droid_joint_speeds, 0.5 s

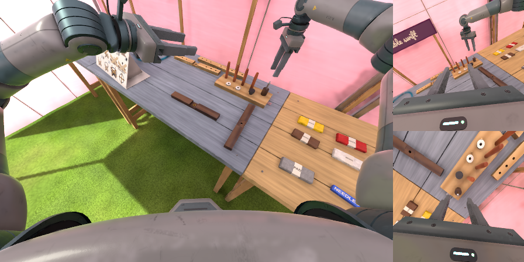R joints 101 40 -104 57 -80 89 -64, 751 -428 178, 0 0 -100, 99 -17 0, 54. L joints 85 45 -66 132 -122 50 31, 589 9 381, 56 -75 -35, -83 -52 -21, 58. Torso joints 669. Base. Camera 127 -3 582, 56 -2 -83, -4 -100 0

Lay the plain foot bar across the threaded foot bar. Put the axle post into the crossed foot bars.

[-0.06, 0.02, 0.01, 0.04, -0.03, -0.05, -0.36, 0.58, -0.14, -0.57, -0.25, 0.05, -0.51, 0.69, 0.62, 0.55, 0.003, 0.000, 0.000, 0.000]
